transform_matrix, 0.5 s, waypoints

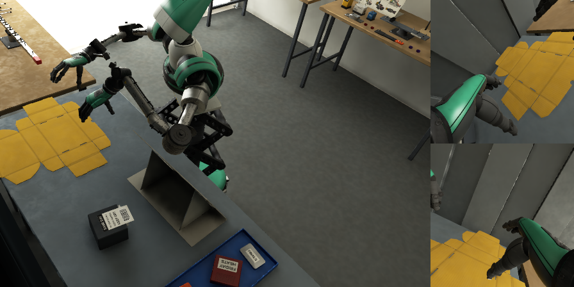R 561 -44 1029, 43 46 -78, 75 29 59, 96, tips 15 -12 123, 21 106 124, 4 106 125, -13 107 122, -28 104 102. L 465 183 1025, 0 0 -100, -100 0 0, 96, tips 15 12 123, 21 -106 124, 4 -106 125, -13 -107 122, -28 -104 102. Base. Camera 533 1400 2059, -33 -64 -70, -93 34 12
right matrix: -0.497 0.755 0.428 0.561 0.839 0.293 0.458 -0.044 0.220 0.587 -0.779 1.029; gripper: 0.096; thumb: 0.015 -0.012 0.123; index: 0.021 0.106 0.124; middle: 0.004 0.106 0.125; ring: -0.013 0.107 0.122; little: -0.028 0.104 0.102
left matrix: 0.000 -1.000 0.000 0.465 -1.000 0.000 0.000 0.183 0.000 0.000 -1.000 1.025; gripper: 0.096; thumb: 0.015 0.012 0.123; index: 0.021 -0.106 0.124; middle: 0.004 -0.106 0.125; ring: -0.013 -0.107 0.122; little: -0.028 -0.104 0.102
base: 0.000 0.000 0.000

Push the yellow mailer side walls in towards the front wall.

right matrix: -0.419 0.848 0.326 0.552 0.839 0.224 0.497 -0.043 0.348 0.481 -0.805 1.015
left matrix: 0.000 -1.000 0.000 0.465 -1.000 0.000 0.000 0.183 0.000 0.000 -1.000 1.024
